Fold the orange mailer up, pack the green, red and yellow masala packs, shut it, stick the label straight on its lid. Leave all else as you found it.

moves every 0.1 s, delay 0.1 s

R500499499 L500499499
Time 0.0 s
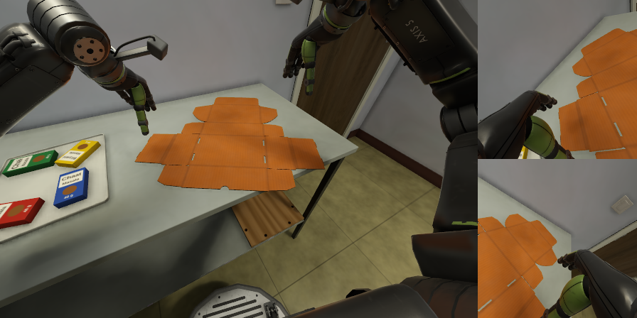C545 R541540362500600500477500597096t515488623i521606624m504606625r487607622l472604602e602535307 L443558347500600500524500403096t515512623i521394624m504394625r487393622l472396602e396541277 E487545

E510500
E534501
E568502
E599503
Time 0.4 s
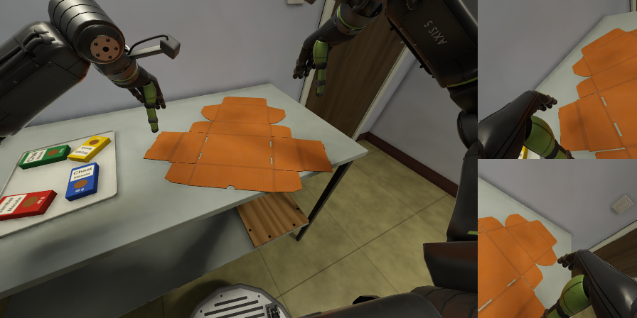C545 R551540359500600499485501599096t515488623i521606624m504606625r487607622l472604602e607535299 L453558351500600500516500401096t515512623i521394624m504394625r487393622l472396602e400541286 E491545

E619503
L499499499 E623503
E608503
E578502
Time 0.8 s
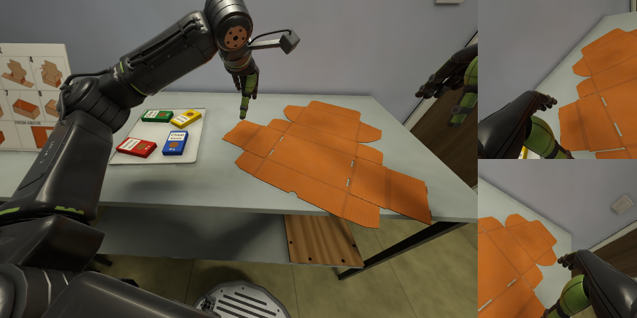C546 R613540315500600500539501592096t515488623i521606624m504606625r487607622l472604602e630534234 L525557359500600500462500407096t515512623i521394624m504394625r487393622l472396602e446541331 E523546

hold
hold
hold
hold
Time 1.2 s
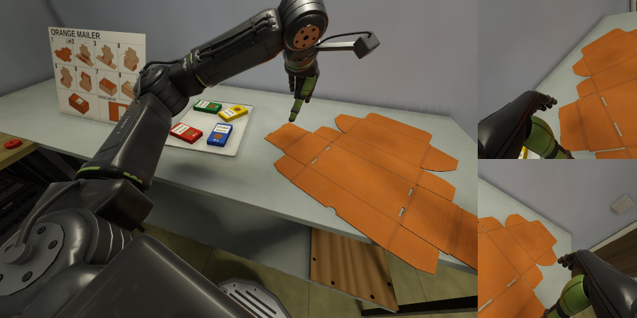C546 R625540297500600500552501585096t515488623i521606624m504606625r487607622l472604602e629534215 L544557355500600500449500414096t515512623i521394624m504394625r487393622l472396602e462541339 E531546

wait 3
R498497500 L499498499
R498493500e500495501 L499494499e500495500
R499487499e500488500 L499487500e500488500
R499482499e500483499 L499481500e500483500
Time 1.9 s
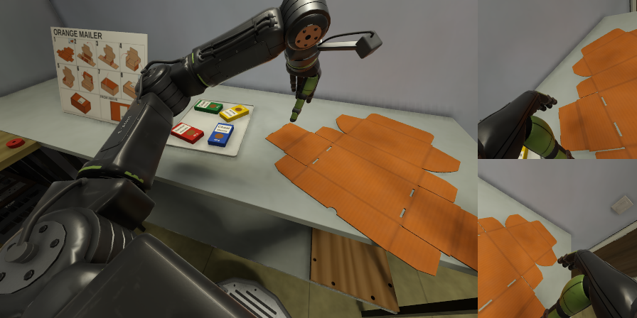C546 R624539297500600500552501585096t515488623i521606624m504606625r487607622l472604602e629533216 L544557355500600500449500414096t515512623i521394624m504394625r487393622l472396602e462540339 E531546

R499477499e500480501 L499477499e501480500
R499472500e499477503 L499472499e501477500
R499475500e499477501 L499475500e500477500
R499479499e500480500 L499479500e500480500
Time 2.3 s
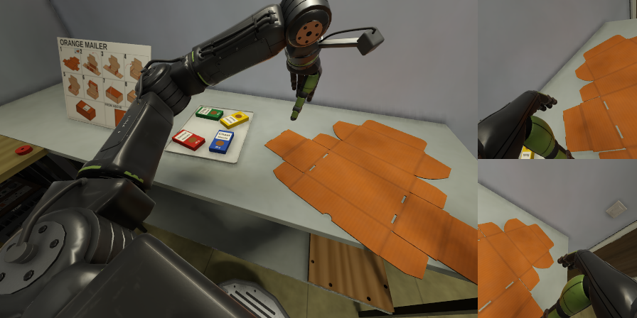C546 R625538297500600500552501585096t515488623i521606624m504606625r487607622l472604602e629533216 L544556355500600500449500414096t515512623i521394624m504394625r487393622l472396602e462540339 E531546

R499480499e500481500 L498480499e500481500
R499480499e500481500 L499480499e500482500
R499481499e500482500 L499481499e500482500
R498480499e500482501 L499480499e500482500
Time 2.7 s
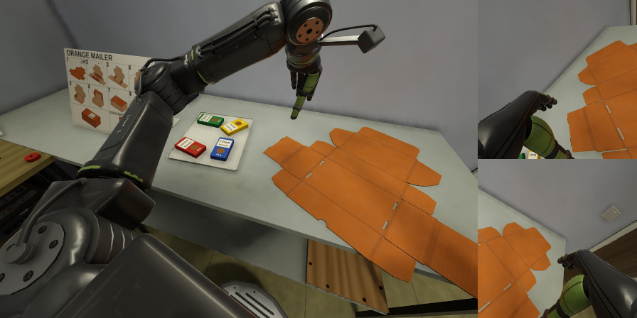C546 R625538297500600500552501585096t515488623i521606624m504606625r487607622l472604602e629532216 L544555355500600500449500414096t515512623i521394624m504394625r487393622l472396602e462539339 E531546

R498481499e500482501 L498481500e500482500
R499481500e500482501 L499481500e500482500
R499481500e500482501 L499481499e500482500
R499480499e500481500 L499481499e500482500
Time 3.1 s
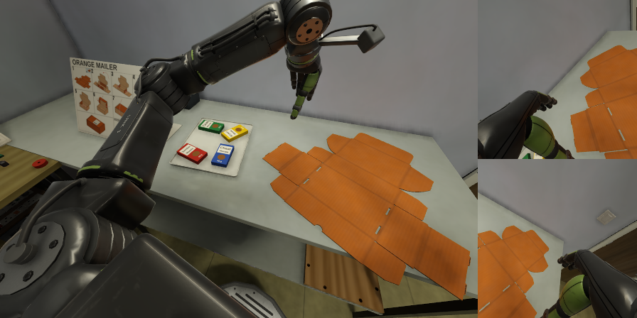C546 R625538297500600500552501585096t515488623i521606624m504606625r487607622l472604602e629532216 L544555355500600500449500414096t515512623i521394624m504394625r487393622l472396602e462538339 E531546

R498481499e500481500 L499481499e500482500
R498481499e500482500 L498481500e500482500
R499481499e500482501 L498481499e500483500
R499483499e501484500 L499484499e500484501
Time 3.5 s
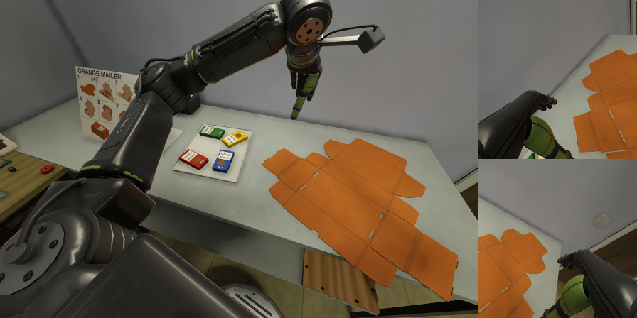C546 R624538297500600500552501585096t515488623i521606624m504606625r487607622l472604602e629532216 L544555355500600500449500414096t515512623i521394624m504394625r487393622l472396602e462539339 E531546

R499489499e501487499 L499490499e499488501
L499496500
hold
R498498500
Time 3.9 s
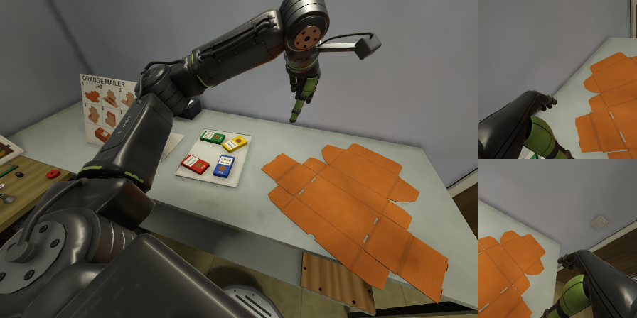C546 R625540297500600500552501585096t515488623i521606624m504606625r487607622l472604602e629534215 L544558355500600500449500414096t515512623i521394624m504394625r487393622l472396602e461541339 E531546

hold
hold
B500499501
B498492505
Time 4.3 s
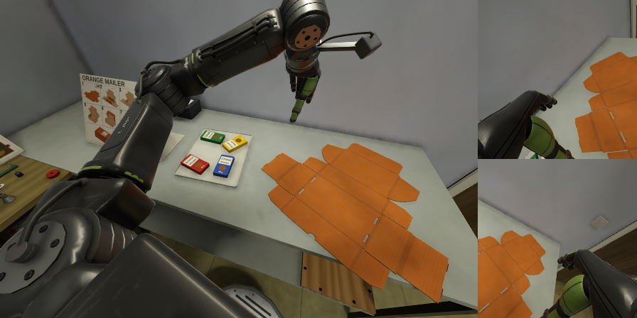C546 R624540297500600500552501585096t515488623i521606624m504606625r487607622l472604602e629534215 L544557355500600500449500414096t515512623i521394624m504394625r487393622l472396602e462541339 E531546

B496480512
B494467519
B492457525
B490449529
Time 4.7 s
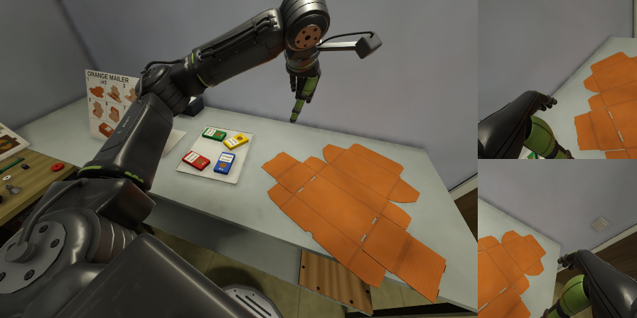C546 R625539297500600499552501585096t515488623i521606624m504606625r487607622l472604602e633534213 L545557354500600500449500414096t515512623i521394624m504394625r487393622l472396602e464540335 E531546

B490445531
B490445532
B491447531
B491452528
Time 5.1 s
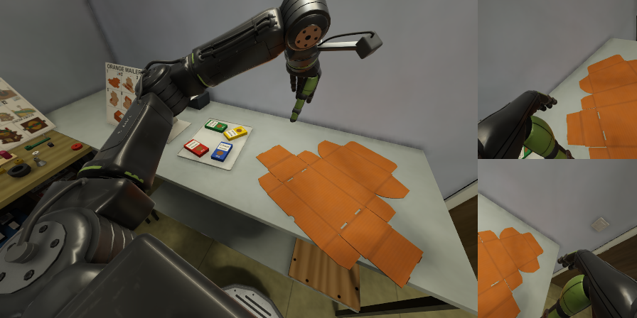C546 R624540297500600500552500585096t515488623i521606624m504606625r487607622l472604602e629534216 L544557355499600500449500414096t515512623i521394624m504394625r487393622l472396602e461541340 E531546

B493460524
B494471518
B497482510
hold
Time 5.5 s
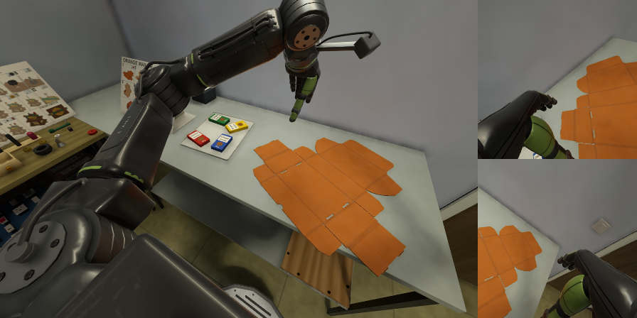C546 R624540298499600500552501585096t515488623i521606624m504606625r487607622l472604602e628534217 L543557355499600500449500414096t515512623i521394624m504394625r487393622l472396602e460541340 E531546

hold
hold
hold
hold
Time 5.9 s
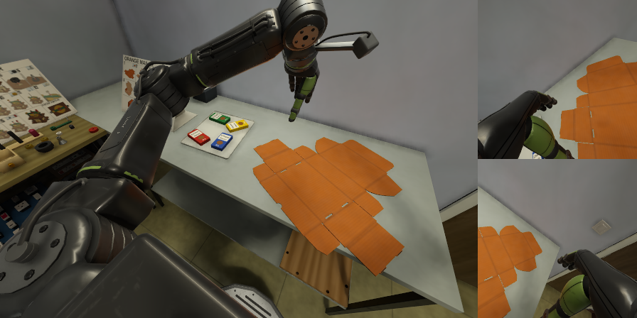C546 R624539297500600499552501585096t515488623i521606624m504606625r487607622l472604602e629534215 L544558355500600500449500414096t515512623i521394624m504394625r487393622l472396602e462541338 E531546

hold
hold
hold
hold
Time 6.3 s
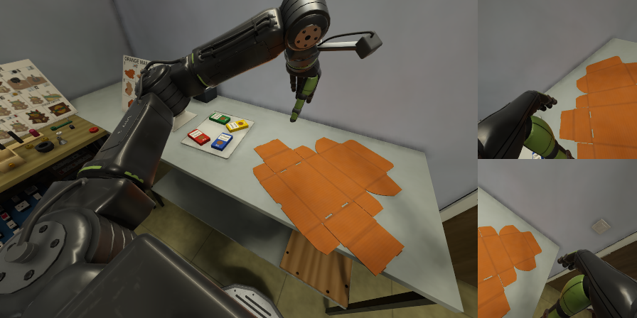C546 R624540297500600500552501585096t515488623i521606624m504606625r487607622l472604602e629534215 L544557355500600500449500414096t515512623i521394624m504394625r487393622l472396602e461541339 E531546

E496501
E477503
E447506
E420509
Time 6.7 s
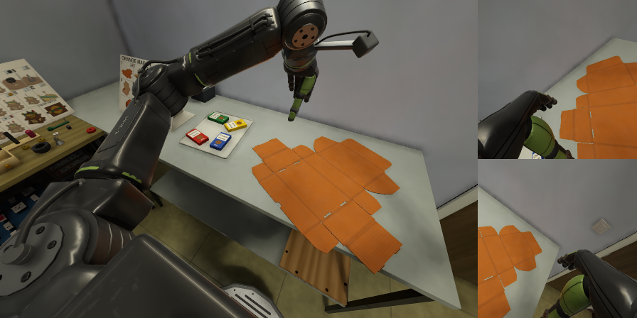C546 R621539303500600500548501588096t515488623i521606624m504606625r487607622l472604602e629534221 L538557357500600500453500412096t515512623i521394624m504394625r487393622l472396602e456540337 E529546

L499499499 E410510
E424509
E453505
hold
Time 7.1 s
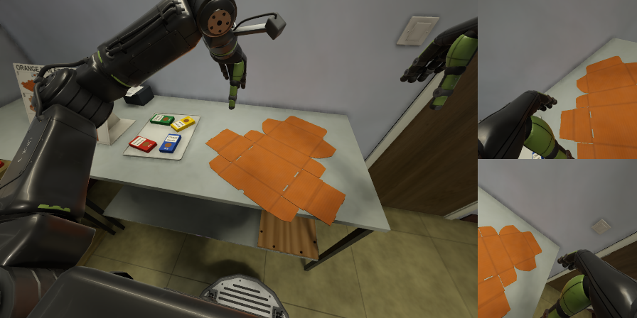C549 R588539340500600499515501599096t515488623i521606624m504606625r487607622l472604602e624533266 L492556361500600500486500401096t515512623i521394624m504394625r487393622l472396602e422540314 E508548

hold
hold
hold
hold
hold
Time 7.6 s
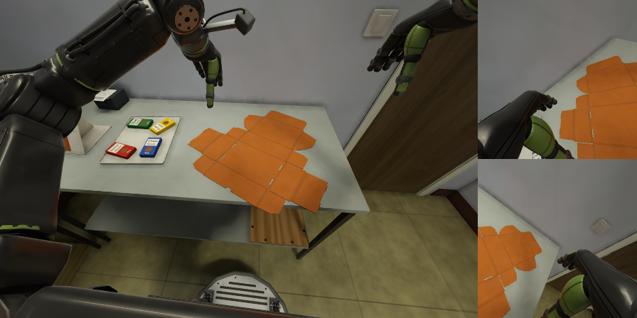C549 R583538343500600499510501599096t515488623i521606624m504606625r487607622l472604602e622533271 L485556360500600500491500400096t515512623i521394624m504394625r487393622l472396602e418540310 E506549

Lt501500500i500499500
Lt524485503i501491496m500495499r500499500
Lt552455494i503480490m500483497r499490497l499497498
Lt559426475i505465475m500470490r497479491l496495496
Lt531410456i505468474m500462481r496475486l491488490
Lt496424457i503481482m500475486r496474481l489482483
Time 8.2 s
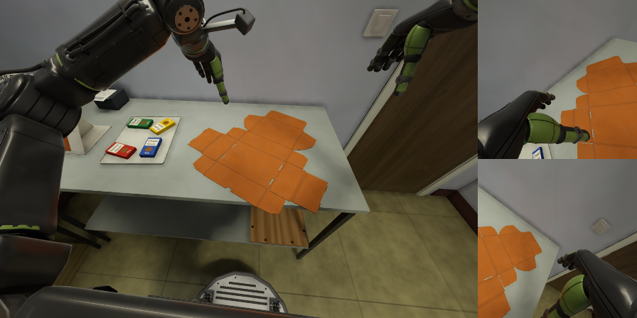C549 R583538343500600499510501599096t515488623i521606624m504606625r487607622l472604602e622533271 L485556360500600500491500400083t564475619i524377615m504377622r486383619l471395602e418540311 E506549

Lt481454472m500486489
Lt482480488i501496495m501493493r499489490l495491490
Lt489493497r499495495
Rt502501500i500501500 Lt494496499l499498497
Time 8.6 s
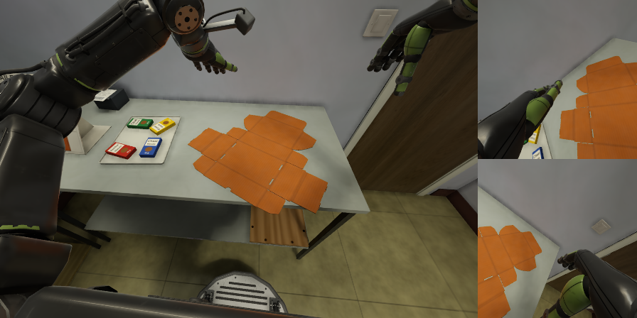C549 R583538343500600499510501599096t515488623i521606624m504606625r487607622l472604602e622533271 L485556360500600500491500400030t560399576i526360601m504349604r483357599l461379588e418540311 E506549

Rt524515503i501509496m500505499r500501500 Lr500499499
Rt552545494i502520490m500517497r499510496l499503498 Li500497496
Rt558574475i505535475m500530490r498521491l496505496
Rt531590456i505532474m500538481r496526486l491512490
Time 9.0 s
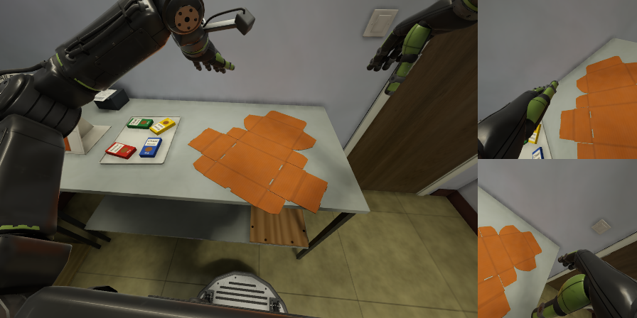C549 R583538343500600499510501599090t552512624i522617619m504617624r487612620l472605602e622533271 L485556360500600500491500400028t556396575i527360601m505347603r482355597l461380588e418540311 E506549

Rt496576457i504519482m501529481r496526482l489518483
Rt481546472m501515488r497517486
Rt482520489i501504495m500507493r498511489l495509490
Rt488507498m500503497
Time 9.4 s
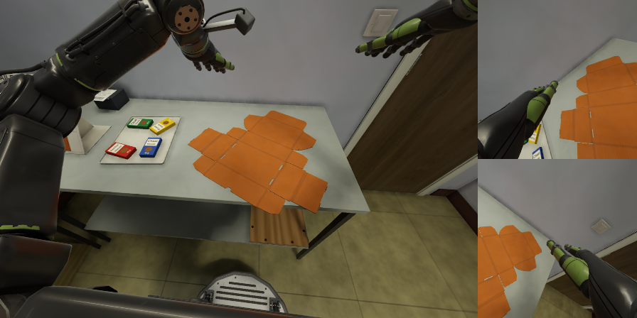C549 R583538343500600499510501599031t564599576i527640602m505651605r483642601l461620589e622533271 L485556360500600500491500400028t555396575i526359601m505347603r482355597l461380588e418540310 E506549

Rt494504499l499502497
R498500499500500501500
R495501499500499503500i500503496
R492503500499498505500
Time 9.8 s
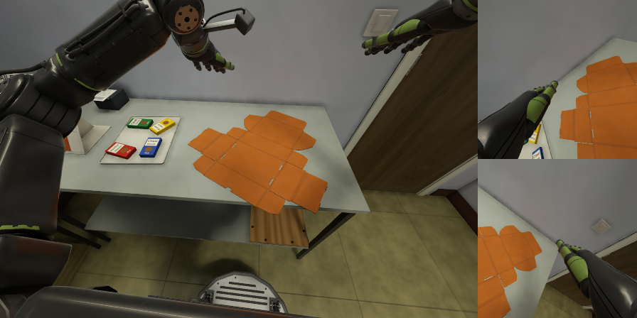C549 R582539343499600499510501599028t556604575i527640601m504653602r482645597l461620589e622533271 L485556360500600500491500400028t555396575i526359601m505347603r482355597l460380588e418540310 E506549

R488505501498498507500t501500500
R484507502498497509500t501500500e499502502
R480508502497497512500e500503501
R477507501496497515500t498501500e500505502
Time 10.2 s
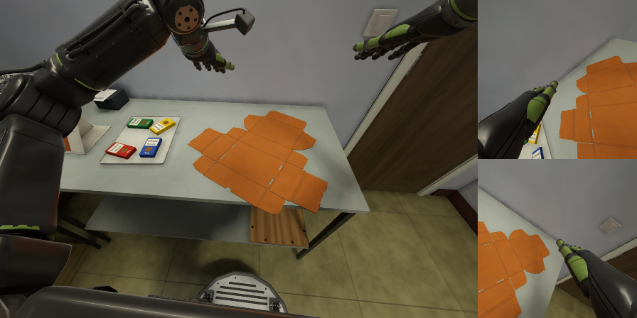C549 R577541344489599497506504600028t557603574i526641601m504653602r482645597l461620588e622534272 L485556361500600500491500400028t555396575i526359601m505347603r482355597l460380588e418539310 E506549

R474507501496497518500t499500500e500508503
R472507501495497521500e500509503
R470505500494498523500e501509501
R468502500492499526500e501509501
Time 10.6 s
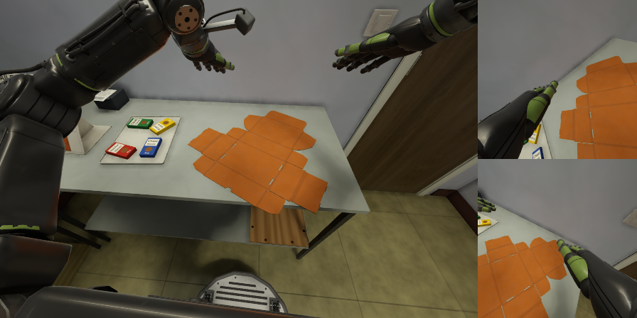C549 R564545345460591488498513599028t555604574i526641601m504653602r482645597l460620588e622538273 L485556360500600500491500400028t555396575i526359601m505347603r482355597l460380588e418540310 E506549

R468499501491501529500e500511503
R469495502490502531500e500513503
R472490504488504533500e500513502
R477485507486506535500e500512502
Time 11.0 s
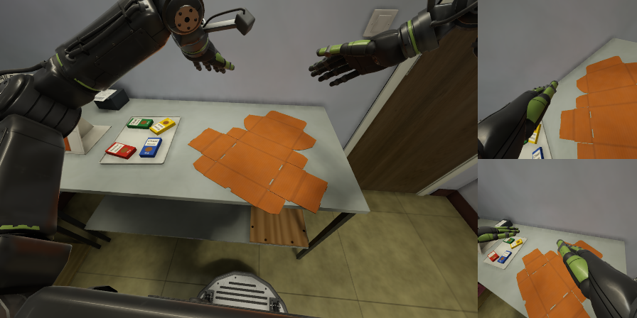C549 R550544346429567478492523597028t556604574i526641601m504653602r482645597l460621588e623542273 L485556360500600500491500400028t555396575i526359601m505347603r482355597l460380588e418540310 E506549

R483482511484507537500e500514502
R490480516481509538500e499515503
R496482520480511539500e500514500
R500488519480512537500e504513497
